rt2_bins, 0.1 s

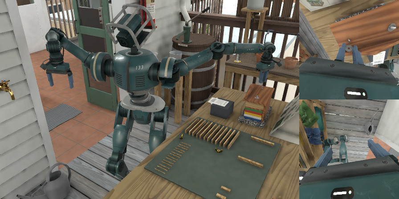R 350 -300 326, 0 0 -100, 0 -100 0, 110. L -212 750 214, 0 -1 -100, 70 -71 1, 22. Base. Camera 1446 532 920, -84 -26 -47, -29 96 -3

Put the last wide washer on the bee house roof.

0 128 128 128 128 128 128 0 128 129 126 128 128 128 211 128 128 128
